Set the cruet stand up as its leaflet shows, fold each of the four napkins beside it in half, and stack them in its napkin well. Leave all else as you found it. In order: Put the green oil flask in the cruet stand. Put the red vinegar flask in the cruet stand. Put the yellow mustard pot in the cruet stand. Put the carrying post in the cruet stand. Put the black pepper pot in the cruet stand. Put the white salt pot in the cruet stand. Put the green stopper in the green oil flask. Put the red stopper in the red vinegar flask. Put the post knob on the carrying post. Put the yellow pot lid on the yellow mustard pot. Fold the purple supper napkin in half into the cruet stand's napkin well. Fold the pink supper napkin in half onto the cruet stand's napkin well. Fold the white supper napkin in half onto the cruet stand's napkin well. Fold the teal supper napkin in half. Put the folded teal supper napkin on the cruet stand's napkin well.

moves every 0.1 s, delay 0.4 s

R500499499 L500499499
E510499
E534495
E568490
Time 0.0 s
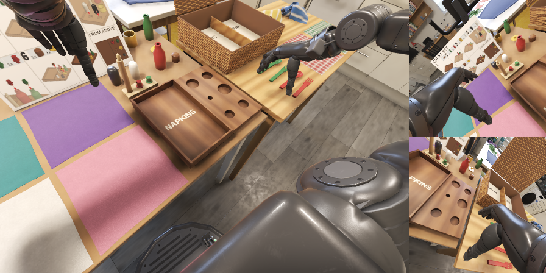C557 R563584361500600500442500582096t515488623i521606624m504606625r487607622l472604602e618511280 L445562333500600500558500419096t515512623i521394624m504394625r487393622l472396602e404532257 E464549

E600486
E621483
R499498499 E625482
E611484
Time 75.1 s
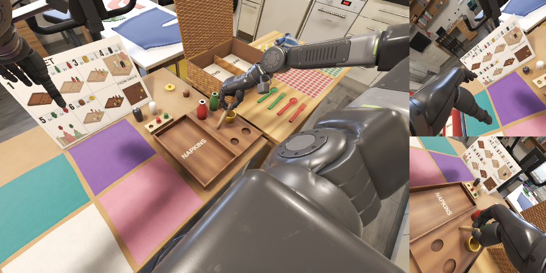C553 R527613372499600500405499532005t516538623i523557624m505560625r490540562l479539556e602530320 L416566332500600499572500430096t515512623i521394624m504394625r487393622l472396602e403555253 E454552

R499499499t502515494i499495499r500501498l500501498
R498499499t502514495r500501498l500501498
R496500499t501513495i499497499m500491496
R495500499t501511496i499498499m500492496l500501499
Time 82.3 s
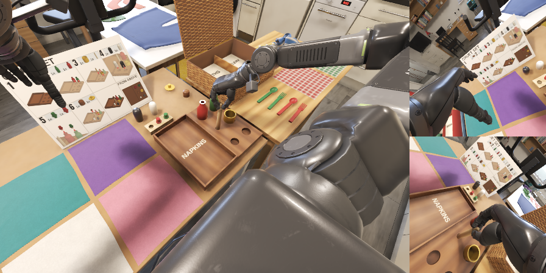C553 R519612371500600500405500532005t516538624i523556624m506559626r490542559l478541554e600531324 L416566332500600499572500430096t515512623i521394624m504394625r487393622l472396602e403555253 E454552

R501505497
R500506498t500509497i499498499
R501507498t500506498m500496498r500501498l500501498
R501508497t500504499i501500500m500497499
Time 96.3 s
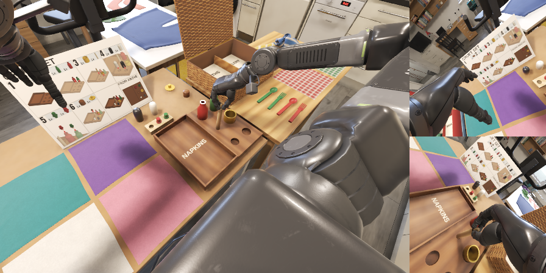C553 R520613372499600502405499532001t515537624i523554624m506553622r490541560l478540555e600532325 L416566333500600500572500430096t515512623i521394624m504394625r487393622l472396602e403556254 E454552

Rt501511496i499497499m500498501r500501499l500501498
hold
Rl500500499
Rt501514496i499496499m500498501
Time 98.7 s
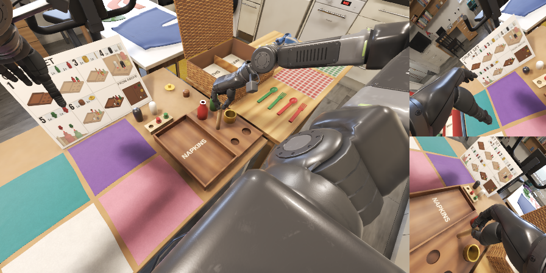C553 R520612371500600501405500532001t516538624i524555625m506553624r490543556l478542551e600531324 L416566333500600499572500430096t515512623i521394624m504394625r487393622l472396602e403555253 E454552

Rt500502500
R500499499t500504499i500497499m500498499
Ri500498499l501500500
Rt500503499m500499499
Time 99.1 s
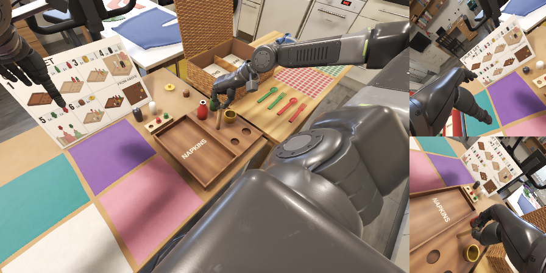C553 R520611371500600500405500532002t515538624i523556625m506554625r490541560l479540554e600531324 L416566332500600499572500430096t515512623i521394624m504394625r487393622l472396602e403555253 E454552

Rt500501500i500499500
Rt500502500
Rt500503499i500498499m500498499
Rt500502499i500499499m500499499
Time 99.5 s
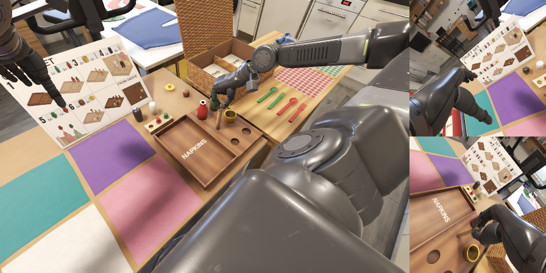C553 R520611371500600500405500532002t515538624i524556625m506554624r490541562l478540556e600531324 L416566332500600499572500430096t515512623i521394624m504394625r487393622l472396602e403555253 E454552

Rt500500499i499500500m500499500
Rt500499500i500501500m500501500
Rt500498500i500502500m500502500
Rt500497500i500503500m500503500
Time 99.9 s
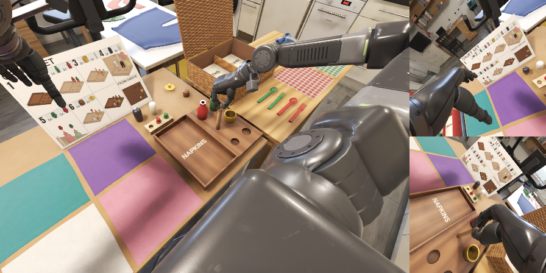C553 R520611371500600500405500532002t515538625i524556625m506554624r490541562l479540556e600531324 L416566332500600499572500430096t515512623i521394624m504394625r487393622l472396602e403555253 E454552

Rt500497500i500503500m500504500
Rt500492500i500508500m500509501r500500501l500500501
Rt500492500m500509501r500500502l500500502
Rt500493500i500506500m500507501
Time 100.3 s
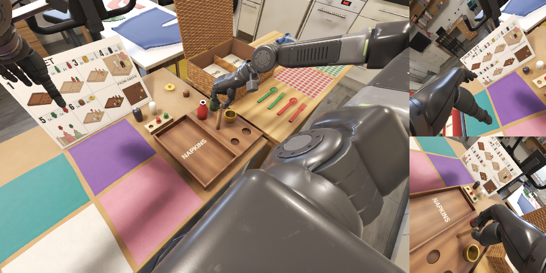C553 R520611371500600500405500532004t515537624i524558625m506555624r490541562l479540556e600531324 L416566332500600499572500430096t515512623i521394624m504394625r487393622l472396602e403555253 E454552

Rm500504500r500500502l500500502
Rm500502500r500500502
hold
Rr500499501l500499501
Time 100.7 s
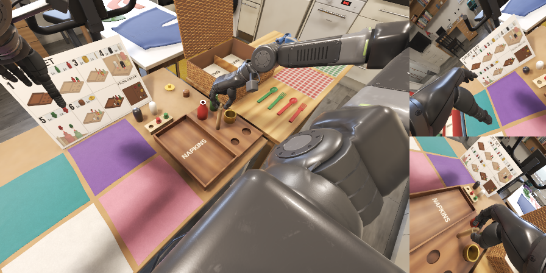C553 R520611371500600500405500532019t515530624i524564625m506563625r490541563l479540557e600531324 L416566332500600499572500430096t515512623i521394624m504394625r487393622l472396602e403555253 E454552

Rr500499501
hold
hold
hold
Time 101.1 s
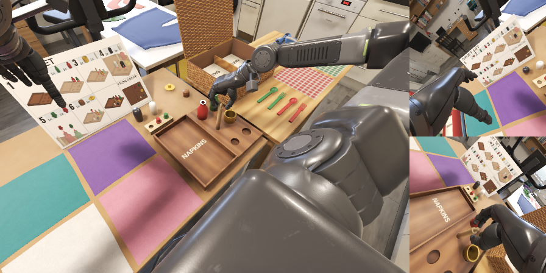C553 R520611371500600500405500532026t515526624i524567625m506567625r490541565l479539559e600531324 L416566332500600499572500430096t515512623i521394624m504394625r487393622l472396602e403555253 E454552

hold
R499490499t500494500i500506500m500506500
R499482499t500489500i500511500m500511500
R496476500t500484500i500516500m500516500
R490476501500501500500
R477486503500503500500
R464498505499505500500
R457505507500507500500
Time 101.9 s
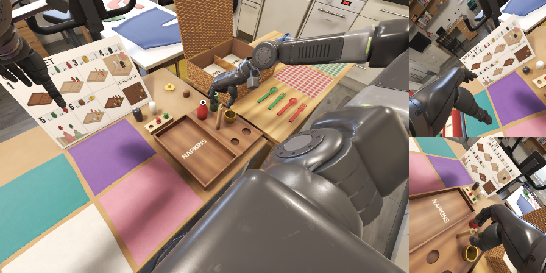C553 R519608371500600500405500532035t515522624i524572625m506572625r490540566l478539560e600530323 L416566332500600499572500430096t515512623i521394624m504394625r487393622l472396602e403555253 E454552

R455506508500507500500
R455506508500507500500
R455506507501507500500
R455506507501507500500
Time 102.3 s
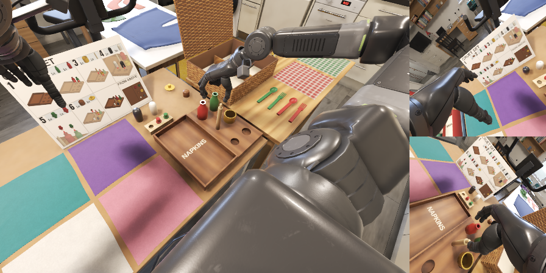C553 R511602373500600500407500536059t515510624i524584625m506584625r490540566l478539560e598534328 L416566332500600500572500430096t515512623i521394624m504394625r487393622l472396602e402555253 E454552

R455505507501507500500
R456506507501506500500
R456507507501506500500
R457510506500505500500
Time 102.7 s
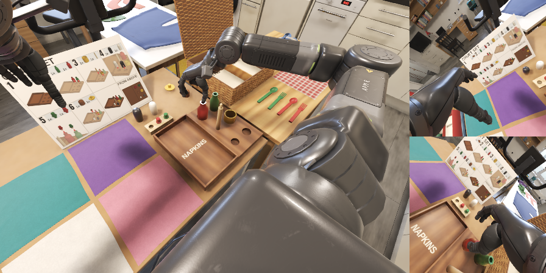C553 R492606376501600499411501545059t515509624i524584625m506584625r490540566l478539560e587558339 L416566332500600499572500430096t515512623i521394624m504394625r487393622l472396602e403555253 E454552

R457512505500504500500
R458515505501504500500
R458516505
R458517504501503501500
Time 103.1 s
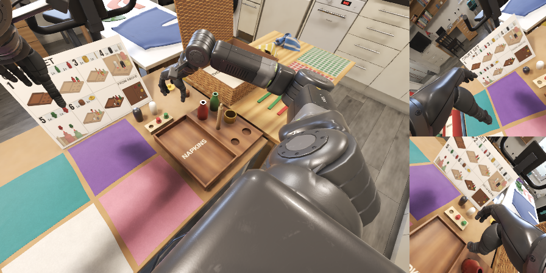C553 R474609380501600500415501553059t515509624i524584625m506584625r490540566l478539560e568576346 L416566332500600499572500430096t515512623i521394624m504394625r487393622l472396602e403555253 E454552

R459516504501503501500e460508500
R459516505501503500500
R461516505501503500500
R468523503
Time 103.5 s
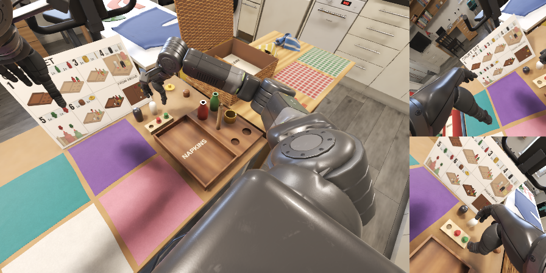C553 R456615383501600499418501558059t515509624i524584625m506584625r490540566l478539560e549584348 L417566332500600499572500430096t515512623i521394624m504394625r487393622l472396602e403555253 E454552

R478528503
R489534502500501501500
R496534501
R500529500
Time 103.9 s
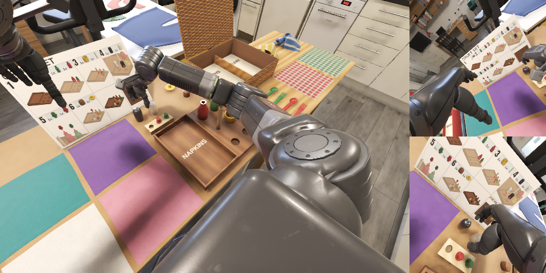C553 R439622385501600500421501561059t515509624i524584625m506584625r490540566l478539560e532587347 L417566332500600499572500430096t515512623i521394624m504394625r487393622l472396602e403555253 E454552

R500521500501500500500
R500511499
R500502499
R500498499
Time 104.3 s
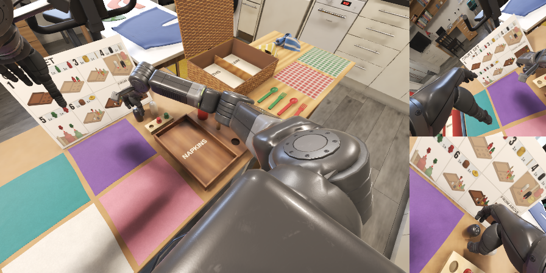C553 R433636387501600499422501562059t515509624i524584625m506584625r490540566l478539560e525591344 L417566332500600499572500430096t515512623i521394624m504394625r487393622l472396602e403555253 E454552

hold
hold
hold
hold
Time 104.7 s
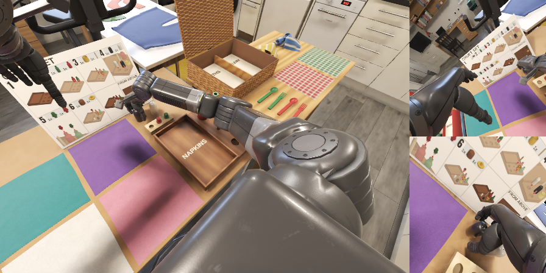C553 R433642387501600500422501562059t515509624i524584625m506584625r490540566l478539560e525594343 L417566332500600499572500430096t515512623i521394624m504394625r487393622l472396602e403555253 E454552

R501498499
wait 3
R500498499t500505500i500495500m500495500
R500498500t500506500i500497500m500498500
Rt500503500
Rt500506500i500495500m500495500
Rt500510500i500489500m500489500
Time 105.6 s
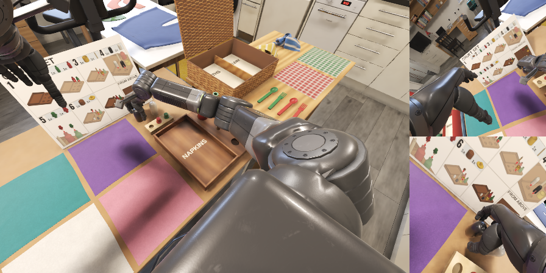C553 R433642387501600500422500562058t515510624i524583625m506583625r490540566l478539560e525593343 L417566332500600499572499430096t515512623i521394624m504394625r487393622l472396602e403555253 E454552

Rt500511500i500488500m500488500
Rt500502500i500499500m500499500
Rt500509498i499496499m500496499r500501498l501501498
Rt501516496i499493498m500494498r500500497
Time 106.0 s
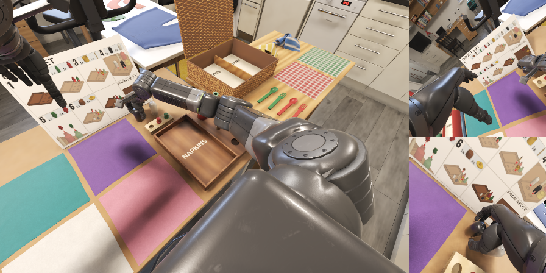C553 R433642388501600500422500562048t515516624i524578625m506579625r490540566l478539560e525593343 L417566332500600499572499430096t515512623i521394624m504394625r487393622l472396602e403555253 E454552

Rt501518496i499491499m500491498l501501497
Rt501512498i499493499m500494499r500500497
Rt501512497i499492498m500494498r500500497l500500498
Rt501513497i499492498l500500498
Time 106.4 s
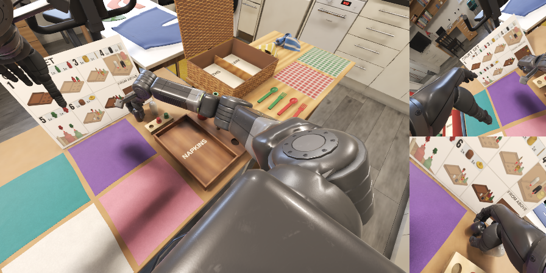C553 R433642388501600500422500562031t515525624i523571625m506571625r490541564l479539558e525593343 L417566332500600499572499430096t515512623i521394624m504394625r487393622l472396602e403555253 E454552

Rr500500497l500500498
R500497499t502514496m500494498l500501498
R500490499t502515496r500500497l500501498
R501481498i499492498r499501497l500501498
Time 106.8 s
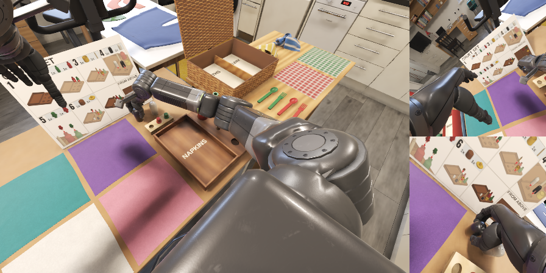C553 R433642388501600500422500562030t515525624i524570625m506570625r490540561l479540556e525593343 L417566332500600499572499430096t515512623i521394624m504394625r487393622l472396602e403555253 E454552

R501471498m499493498l500501498
R503465497t502517496i499491498l500501498
R508463496500499500500m500492498r500501499
R516465495500498500500r500502499
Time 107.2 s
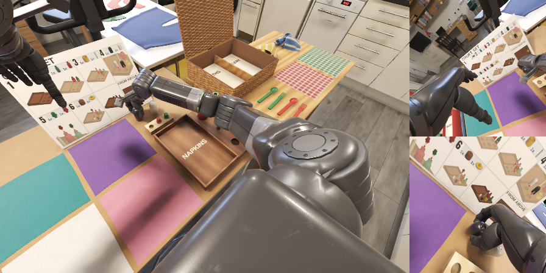C553 R433640387501600500422500562030t515525624i524570625m507570625r491540558l479541553e525593343 L417566332500600499572499430096t515512623i521394624m504394625r487393622l472396602e403555253 E454552

R525468494500497500500t502517495e526487509
R532472492500496500500
R537475492500495500500
R539476491499495499500
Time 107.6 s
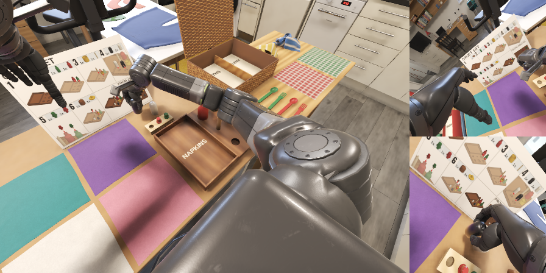C553 R435626386500600500421500562029t515525624i524570625m506570625r490541556l478542551e527589345 L417566332500600499572499430096t515512623i521394624m504394625r487393622l472396602e403555253 E454552

R539476491499496499500
R538477491500496500500
R539477492500495500500
R539476492499495500500
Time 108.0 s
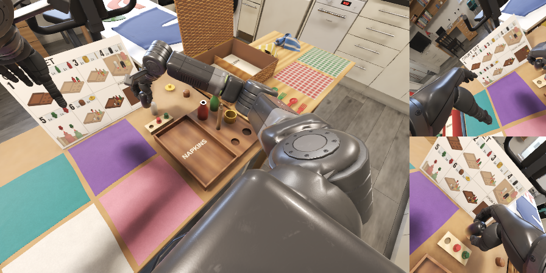C553 R449615384500600501418500557029t515526624i524570625m507570625r490543556l478542551e540585348 L417566332500600499572499430096t515512623i521394624m504394625r487393622l472396602e403555253 E454552

R540476491499495500500
R539477491500495500500
R539477491500496499500
R539478492499496499500
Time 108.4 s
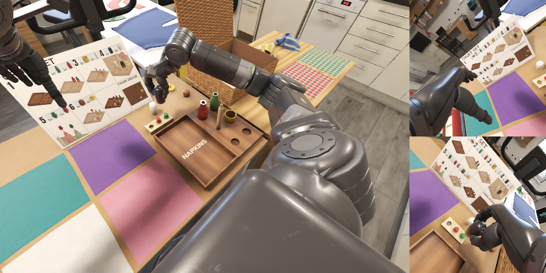C553 R465606381500600501414500552029t515526624i524570625m507570625r490543556l478542551e557579348 L417566332500600499572499430096t515512623i521394624m504394625r487393622l472396602e403555253 E454552

R540482492499495500500
R541487492500495500500
R543491492500495500500
R544494492500495500500e536435468
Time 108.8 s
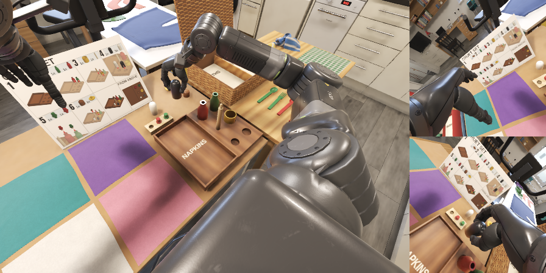C553 R481597377501600501411500546029t515526624i524570625m507570625r490543556l478542551e573570345 L416566332500600499572499430096t515512623i521394624m504394625r487393622l472396602e403555253 E454552

R544497493500495500500
R545497494500495500500
R545498493499495500500
R545498493500495500500
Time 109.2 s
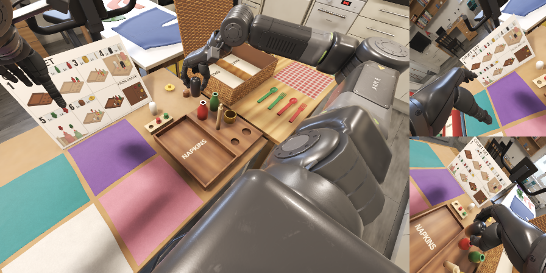C553 R499593375501600500408500539029t515526624i524570625m507570625r490543556l478542551e590550337 L416566332500600499572499430096t515512623i521394624m504394625r487393622l472396602e403556253 E454552

R545498493500495500500
R545498493500495500500
R544499493499494499500
R543500493500494499500
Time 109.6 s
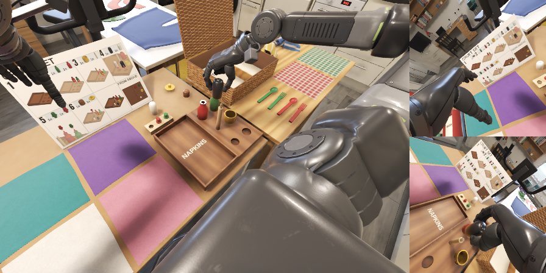C553 R518592372500600500405500533029t515526624i524570625m507570625r490543556l478542551e600529323 L416566332500600499572499430096t515512623i521394624m504394625r487393622l472396602e403555253 E454552

R538505493500495499500
R532511494500495499500
R522521496
R513530498
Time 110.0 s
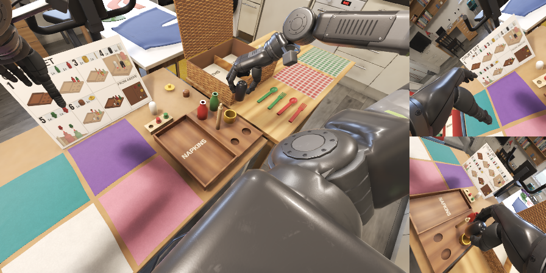C553 R536592370500600500403500525029t515526624i524570625m507570625r490543556l478542551e607525310 L416566332500600499572500430096t515512623i521394624m504394625r487393622l472396602e402555253 E454552

R505538499
R501542499500500500500
R499543499
R500544499
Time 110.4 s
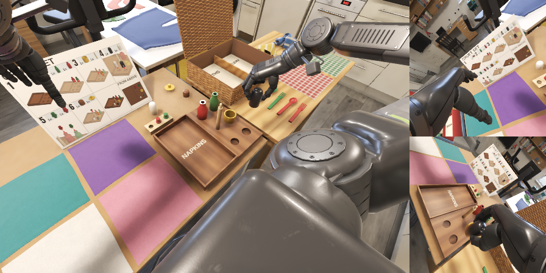C553 R548599368501600500402500520029t515526624i524570625m507570625r490543556l478542551e610527303 L416566332500600500572500430096t515512623i521394624m504394625r487393622l472396602e402555253 E454552

R500540499
R499535499
R499528499
R499520500
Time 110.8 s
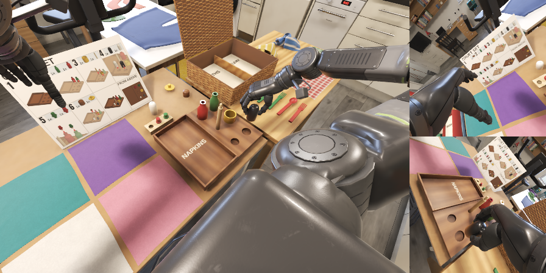C553 R549617368500600500402500520029t515526624i524570625m507570625r490543556l478542551e610532307 L416566332500600499572500430096t515512623i521394624m504394625r487393622l472396602e402555253 E454552

R500510500
hold
hold
R499498499
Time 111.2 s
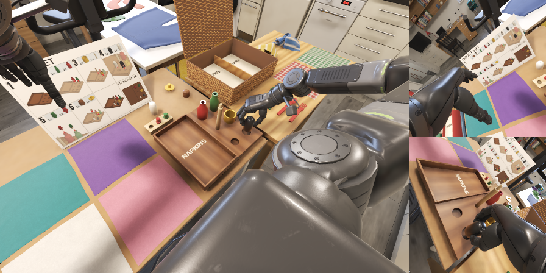C553 R549632368500600500402500520029t515526624i524570625m507570625r490543556l478542551e608538313 L416566332500600499572500430096t515512623i521394624m504394625r487393622l472396602e402555253 E454552

hold
hold
hold
R498499499
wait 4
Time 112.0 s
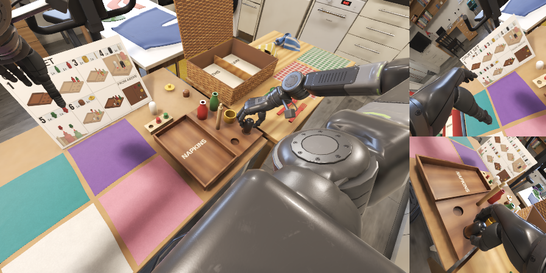C553 R549634368500600500402500520029t515526624i524570625m507570625r490543556l478542551e608539314 L416566332500600499572500430096t515512623i521394624m504394625r487393622l472396602e402555253 E454552

R500500499
R501501499
R500502499
R500502499
R499503499
R500503500
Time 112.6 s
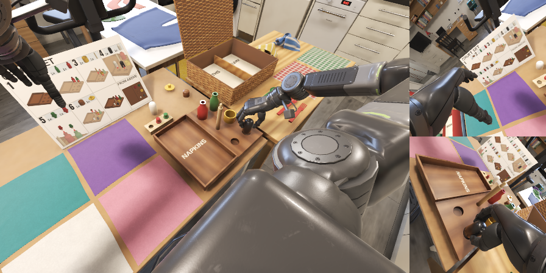C553 R549634368500600500402500520029t515526624i524570625m507570625r490543556l478542551e608539315 L416566332500600499572500430096t515512623i521394624m504394625r487393622l472396602e402555253 E454552

R499503500
R499503499
R499503499
R500503499
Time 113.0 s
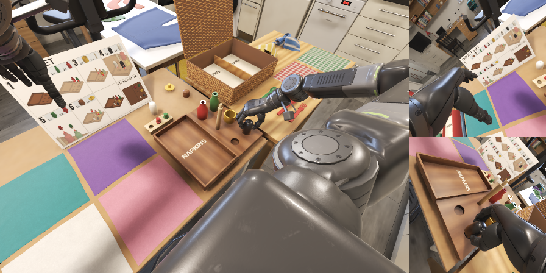C553 R549636368500600500402500520029t515526624i524570625m507570625r490543556l478542551e608540315 L416566332500600499572500430096t515512623i521394624m504394625r487393622l472396602e402555253 E454552

R500503499t503517496i499490498m499492497
R499503499
R499503499
R500502499
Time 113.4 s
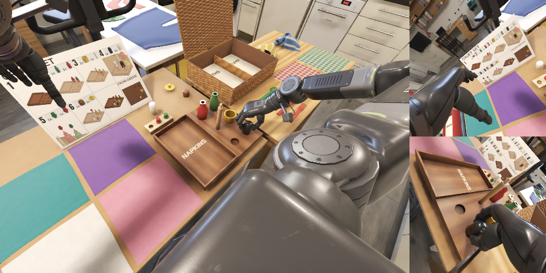C553 R549638368500600500402500520029t515526624i524570625m507570625r490543556l478542551e607541316 L416566332500600499572500430096t515512623i521394624m504394625r487393622l472396602e402555253 E454552

R499498499
hold
hold
R500499499
